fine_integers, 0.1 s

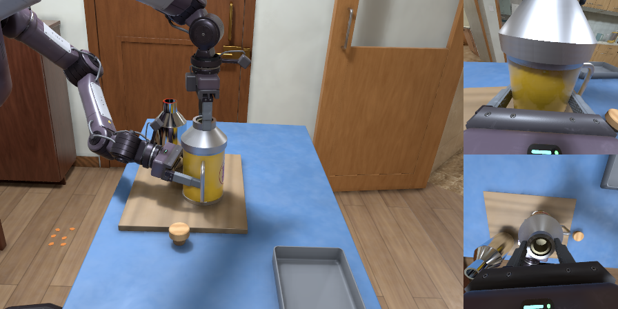R 574 -8 226, 0 0 -100, 1 -100 0, 55. L 574 -8 84, 92 -34 -21, -34 -94 0, 102. Base. Camera 450 -925 613, 18 87 -46, 98 -18 5
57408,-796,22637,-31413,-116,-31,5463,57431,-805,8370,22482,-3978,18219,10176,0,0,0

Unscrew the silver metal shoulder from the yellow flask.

57364,-794,22668,-30550,-7316,-11,4505,57482,-797,8377,22486,-3973,18159,9175,0,4,-2
